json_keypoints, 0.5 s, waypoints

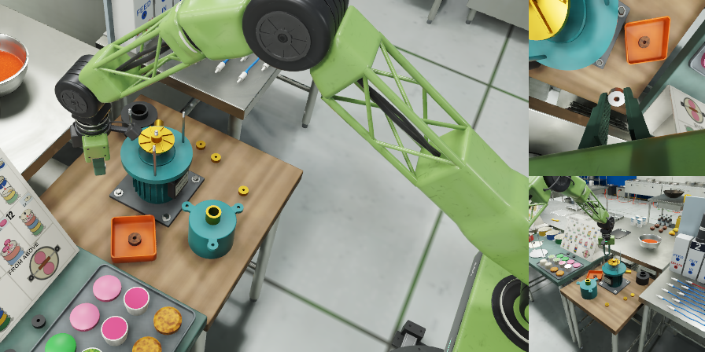R 983 126 170, 0 1 -100, -67 74 0, 23. Base. Camera 417 723 1190, 19 -59 -78, -88 -45 12
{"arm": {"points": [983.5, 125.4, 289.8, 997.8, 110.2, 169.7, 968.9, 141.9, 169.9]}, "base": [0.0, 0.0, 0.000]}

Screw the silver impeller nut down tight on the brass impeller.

{"arm": {"points": [940.9, 43.7, 356.5, 949.3, 39.0, 236.5, 931.6, 48.3, 236.5]}, "base": [0.0, -0.1, 0.000]}
